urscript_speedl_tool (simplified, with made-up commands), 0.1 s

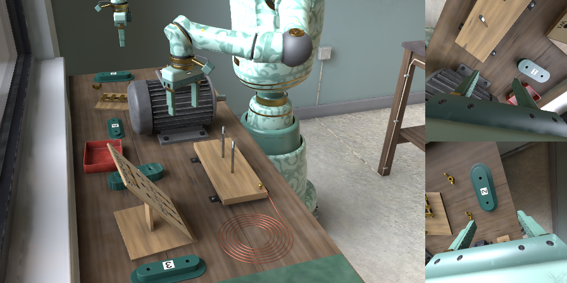R -373 557 1838, 0 100 1, -17 -1 99, 90. L -79 538 1145, 0 100 0, -73 0 -68, 73. Base. Camera 716, 0 49 87, 100 0 0

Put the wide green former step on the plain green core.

right: speedl(in_tool([0.098, -0.055, 0.113, 0.04, -0.01, 0.00]), a=5)
right: rq_move(102)
left: speedl(in_tool([0.000, 0.000, 0.000, 0.00, 0.00, 0.00]), a=5)
left: rq_move(86)
set_base([0.000, 0.000, 0.00])
